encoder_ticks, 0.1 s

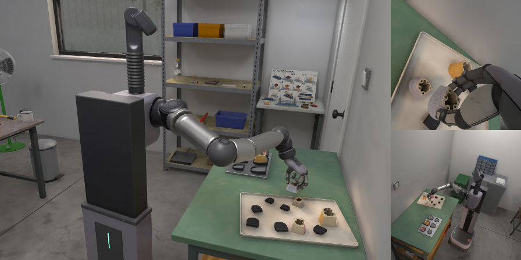R joints 109 126 72 104 49 84 -99, 204 -609 924, 4 12 -99, -17 -98 -12, 30, tips 13 16 105, 20 59 105, 6 59 105, -9 35 48. Torso joints 798. Base. Camera -926 -713 1505, 86 40 -33, 43 -90 2
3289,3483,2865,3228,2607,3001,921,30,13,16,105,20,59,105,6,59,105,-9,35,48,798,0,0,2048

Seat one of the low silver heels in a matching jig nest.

3292,3441,2815,3373,2577,3051,1061,16,14,37,100,19,49,103,5,48,102,-9,36,48,798,0,0,2048
